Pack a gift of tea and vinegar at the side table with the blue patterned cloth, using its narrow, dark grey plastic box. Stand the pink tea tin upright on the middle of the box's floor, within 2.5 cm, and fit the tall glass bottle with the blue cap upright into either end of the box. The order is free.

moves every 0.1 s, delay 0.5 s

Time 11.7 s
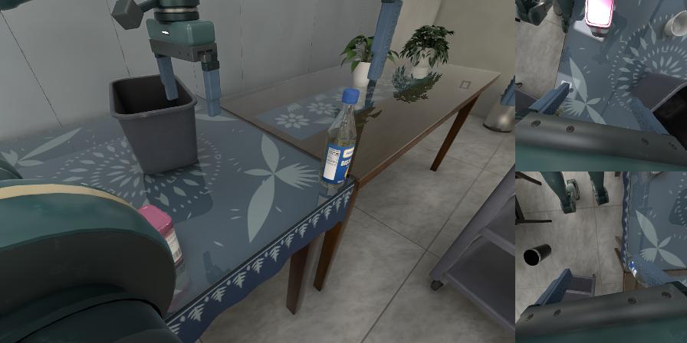C537 R546519311500600500424500565110e561481240 L470540353500600500425500566110e409503313

hold
L498503496499500501500
L496507490497499502500
L492512482494498504500e496501496
L488518473491497506500e495497491
L486522466489497508500e495492487
L484525462488496509500e495493487
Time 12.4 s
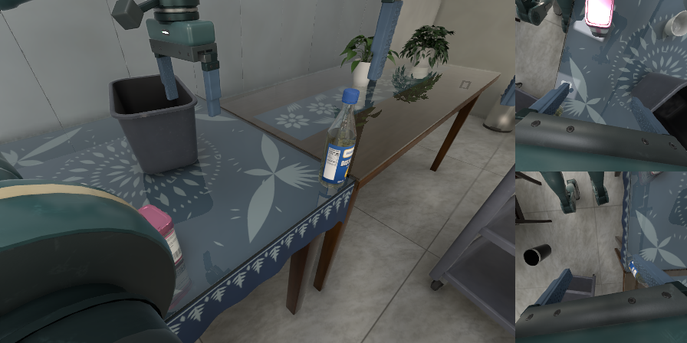C537 R546519311500600500424500565110e561481240 L470540352500600500425500566110e409503313

L484525462487496509500e494499492
L484525462487496509500
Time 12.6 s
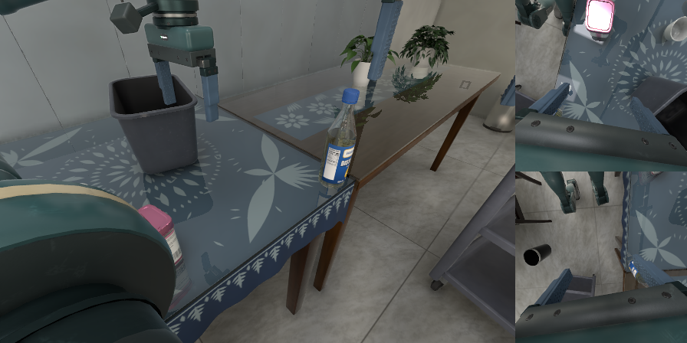C537 R546519311500600500424500565110e561481240 L469542349498600497424501565110e408504313

L485522466489497509500
L488518471491497508500
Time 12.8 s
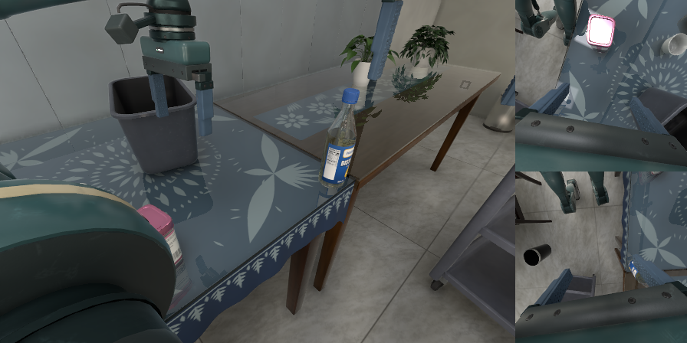C537 R546519311500600500424500565110e561481240 L465548341491599487422501563110e406503309

L491513479493498505500
L494509486495499503500
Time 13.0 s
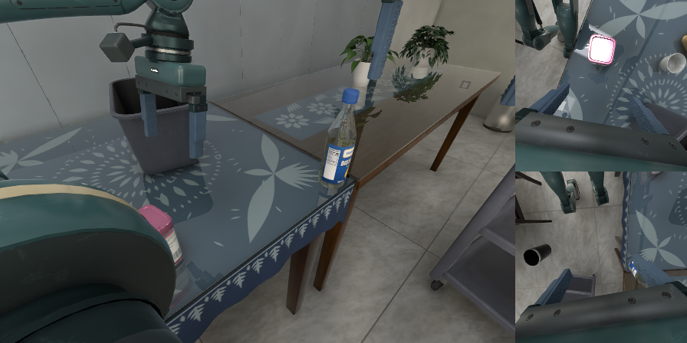C537 R546519311500600500424500565110e561481240 L461554332485596477420501560110e405502307

L497505493497499502500
L499502497
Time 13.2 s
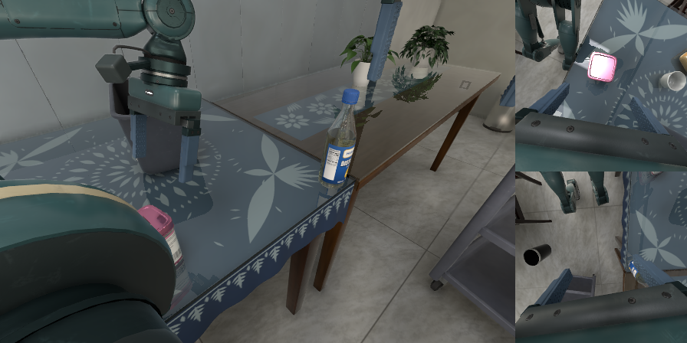C537 R546520311500600500424500565110e561481240 L458559325479593469419501558110e403504306

hold
hold
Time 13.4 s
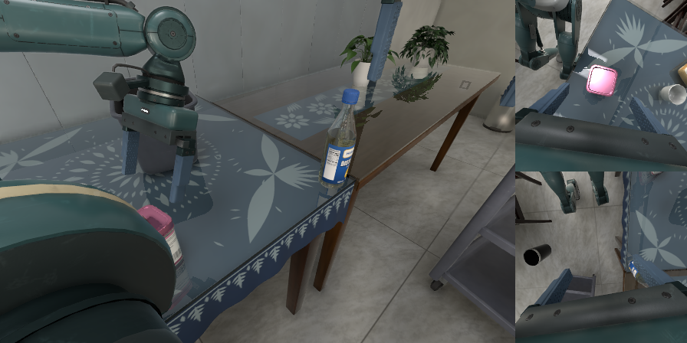C537 R546520311500600500424500565110e561481240 L456562320475590464418500557110e403504306

L500501501
L500508501
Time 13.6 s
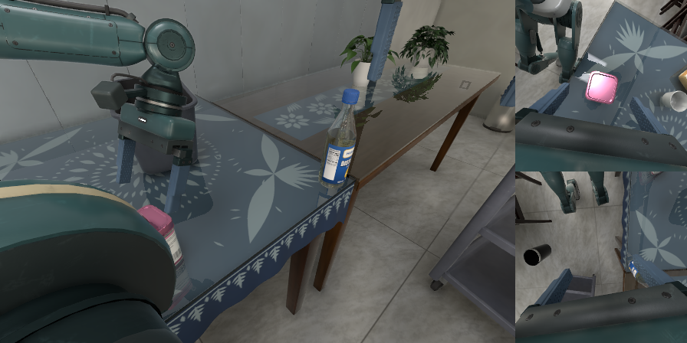C537 R546519311500600500424500565110e561481240 L455564318474588461417500556110e403504306

L499516501500501500500
L498527502500502500500
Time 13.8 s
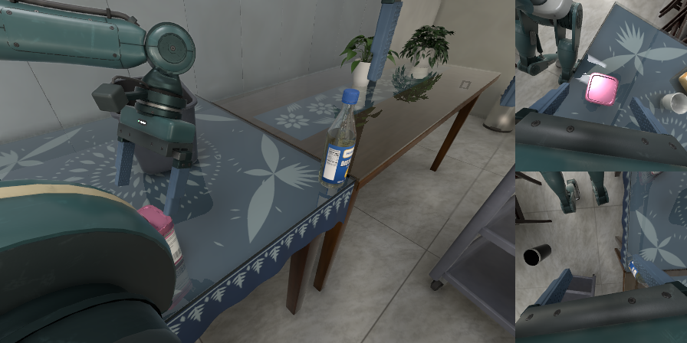C537 R546519311500600500424500565110e561481240 L455564318474588461417500556110e403504306

L499536502
L499541501500501500500
L499541501
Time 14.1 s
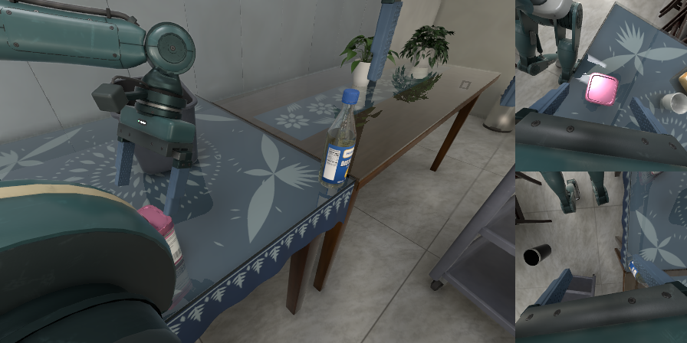C537 R546519311500600500424500565110e561481240 L455564318474588461417500556110e403504306

L500534500
L500526500
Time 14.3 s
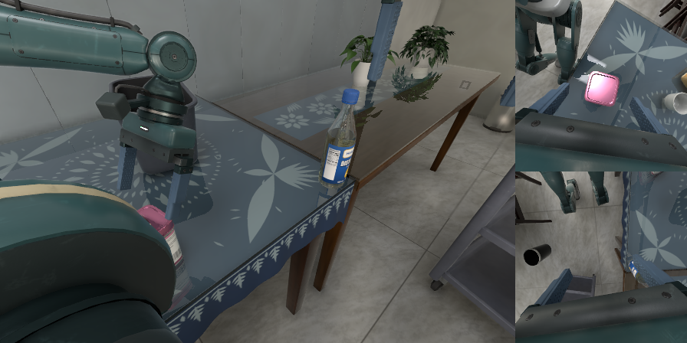C537 R546519311500600500424500565110e561481240 L455569318473588461418500557110e403507308

L500517500
L500511500
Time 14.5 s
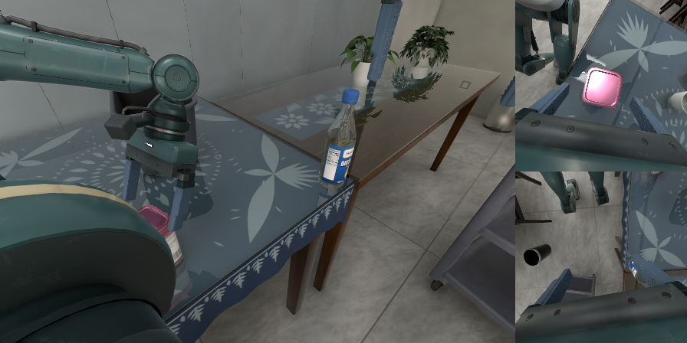C537 R546519311500600500424500565110e561481240 L455575319473588461418500557110e403508310

L500506500
hold
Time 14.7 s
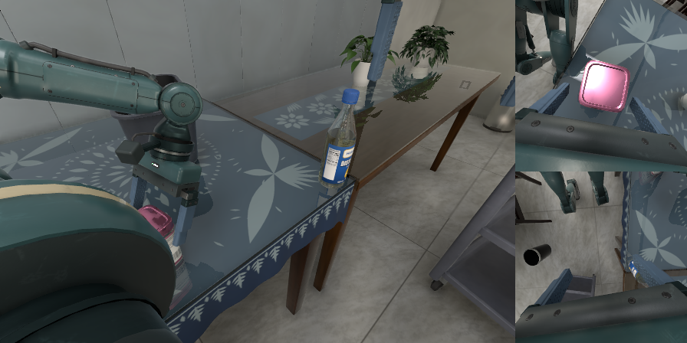C537 R546519311500600500424500565110e561481240 L454585319473588461418500558110e403512313

hold
L500499500500501500460
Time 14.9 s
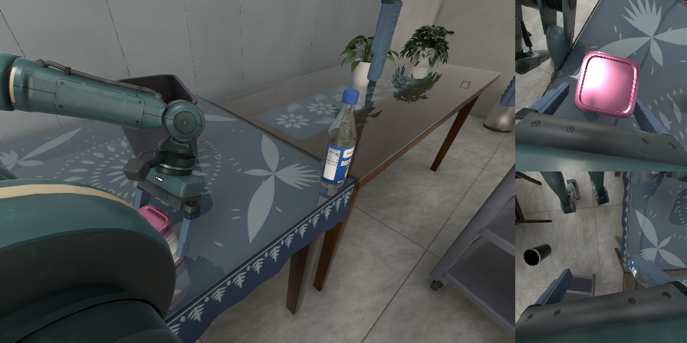C537 R546519311500600500424500565110e561481240 L454592319473588461418500558110e403516316

L500500500500501500460
L500500500500500500460
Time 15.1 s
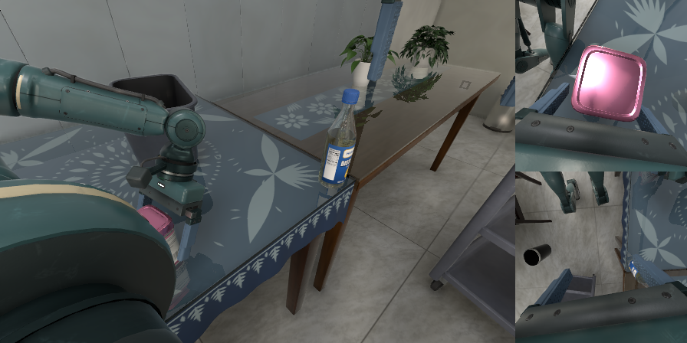C537 R546519311500600500424500565110e561481240 L454594319473588461418500558110e403517316

L500500500500500500460
L500500500500500500460
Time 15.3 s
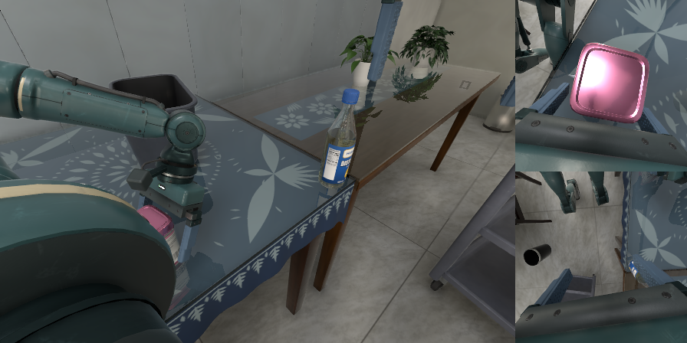C537 R546519311500600500424500565110e561481240 L454594319473588461418500558110e403517316

L500500500500500500460
L500500500500500500460
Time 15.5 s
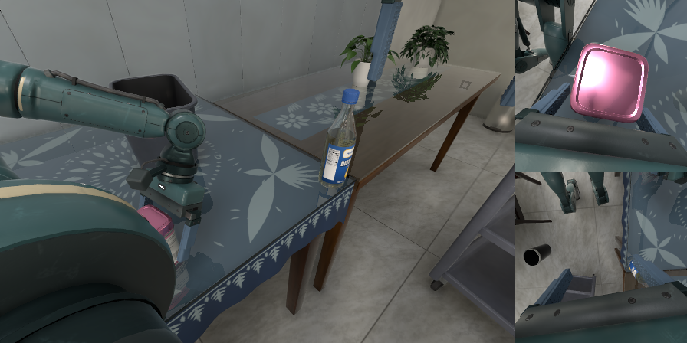C537 R546519311500600500424500565110e561481240 L454594319473588462419500558098e403517316

L500500500500500500490
L500500500500500500490
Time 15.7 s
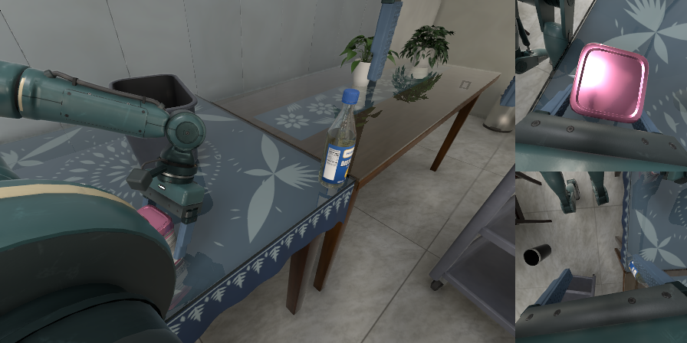C537 R546519311500600500424500565110e561481240 L454594319473588462419500558080e403517316

L500500500500500500490
hold
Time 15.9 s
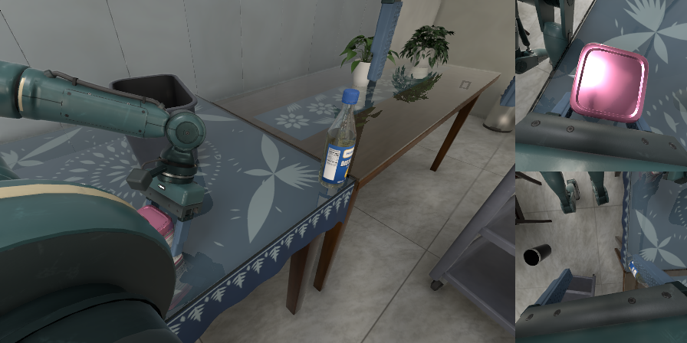C537 R546519311500600500424500565110e561481240 L454594319473588462419500558069e403517316

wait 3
L500491500
L500479500
L500466501
L500455504500502500500
L497451511500507500500e502479487
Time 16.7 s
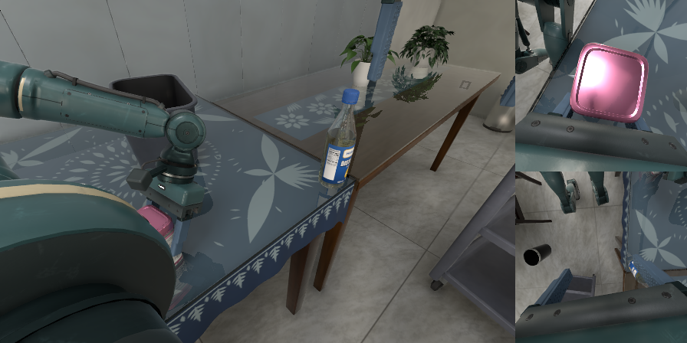C537 R546519311500600500424500565110e561481240 L454594319473588462419500558068e403517316

L493455517500513501500e509471488
L492464521500516501500e515467489
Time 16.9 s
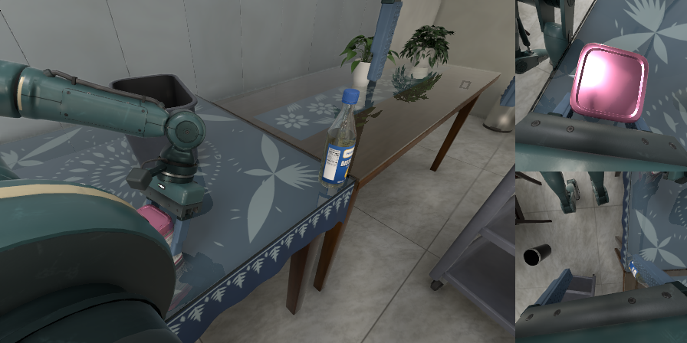C537 R546520311500600500424500565110e561481240 L454592319473588462419500558068e403516316

L491472524500518500500e517468490
L491479525500519500500e515476493
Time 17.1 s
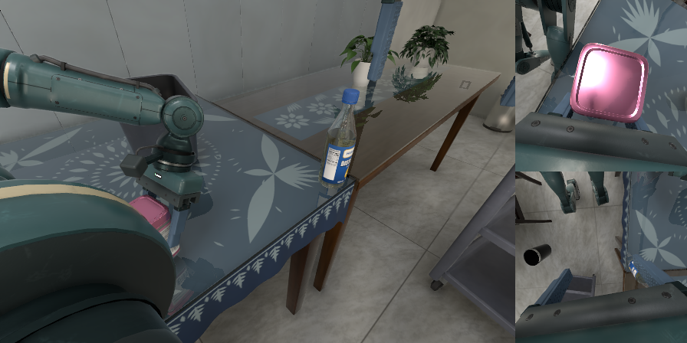C537 R546519311500600500424500565110e561481240 L454583319473588462419500559068e403511311

L491483525500519501500e513482495
L491484525500519501500e511486496
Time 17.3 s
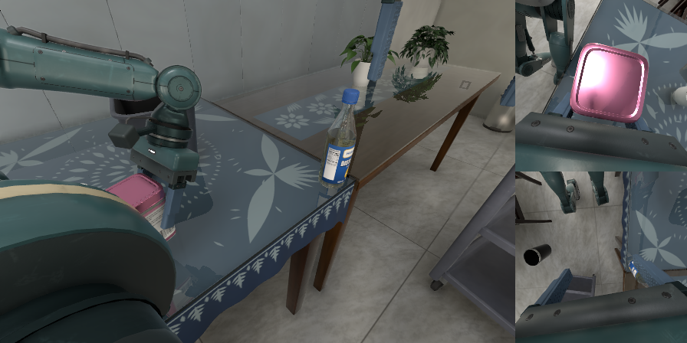C537 R546519311500600500424500565110e561481240 L453572322471589464423500564068e404504309

L491484525500519500500e506493498
L491484525500518500500
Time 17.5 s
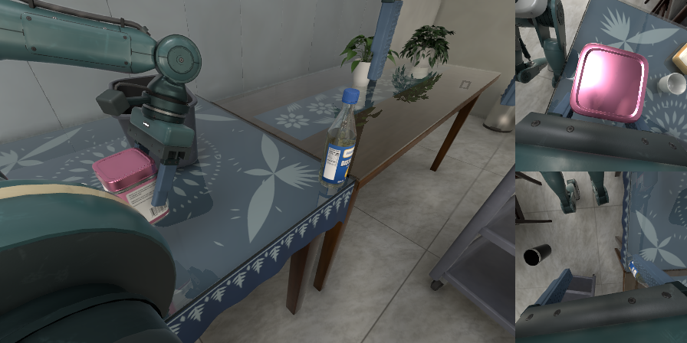C537 R546519311500600500424500565110e561481240 L451564327466588468432500574068e408497306

L492485525500518500500
L492485525500519501500e505493497
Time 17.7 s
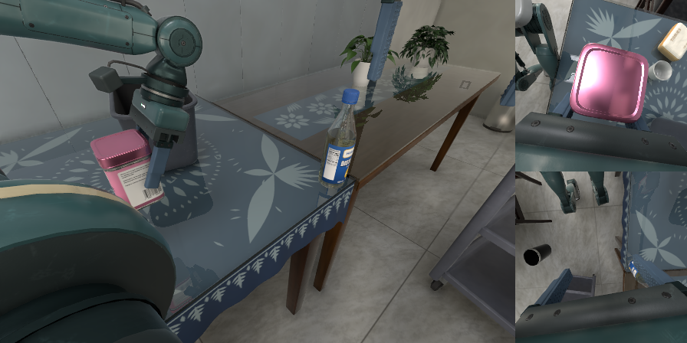C537 R546519311500600500424500565110e561481240 L450560332462589474444500583068e411494305

L492484525501519501500e507489495
L493483525501518500500e502496497
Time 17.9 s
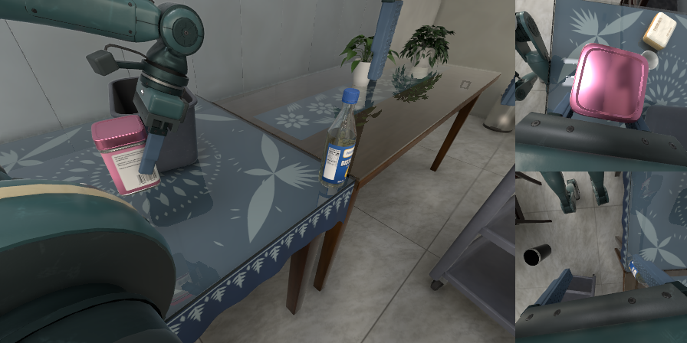C537 R546519311500600500424500565110e561481240 L448556338458588479456500590068e412492305

L493484525500519500500e498502500
L492484526500519500500e498503501
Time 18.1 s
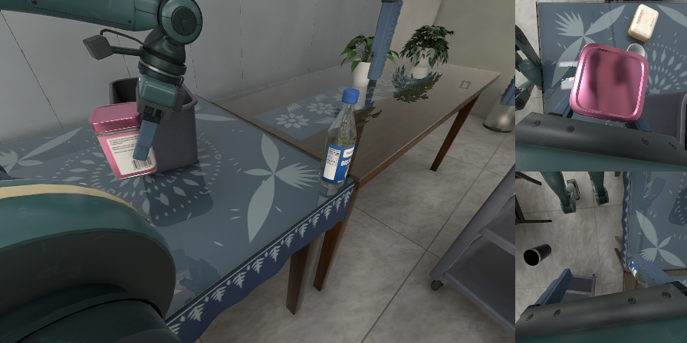C537 R546519311500600500424500565110e561481240 L446553344456588485469500595068e412492305

L493484525500518501500
L494486522500516501500
